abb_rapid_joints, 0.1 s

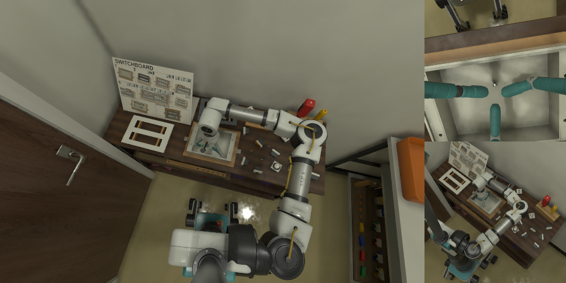R joints 102 21 -96 99 -88 86 -145, 480 39 37, 0 -1 -100, 74 67 -1, 21, tips 0 -17 167, 14 8 167, -15 9 168. Torso joints 237. Base. Camera 163 2 953, 36 3 -93, 9 -100 0
MoveAbsJ [101.6,21.0,-95.9,98.8,-87.9,85.6,-144.8], vmax, fine, tool0;
g_MoveTo 21.0;
Set_thumb [0.0,-17.3,167.1];
Set_index [14.2,8.1,167.4];
Set_middle [-14.8,8.6,167.8];
Set_torso [236.7];
Set_base [0.0,0.0,0.0];

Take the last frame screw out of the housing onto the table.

MoveAbsJ [101.3,21.3,-95.9,99.3,-88.6,84.8,-144.6], vmax, fine, tool0;
g_MoveTo 21.2;
Set_thumb [0.0,-17.4,167.1];
Set_index [13.9,8.2,167.3];
Set_middle [-14.1,7.9,167.7];
